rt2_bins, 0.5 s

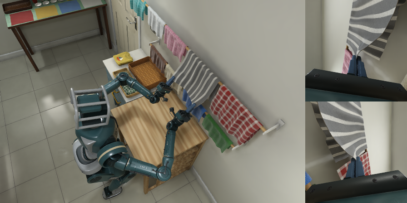R 608 -217 458, 69 0 73, -73 2 69, 2. L 612 29 462, 67 -1 74, 74 0 -67, 2. Base. Camera -5 -724 1510, 31 50 -81, 88 -48 3

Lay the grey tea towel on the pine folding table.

0 79 128 171 130 141 128 248 78 129 170 128 141 128 248 128 128 128
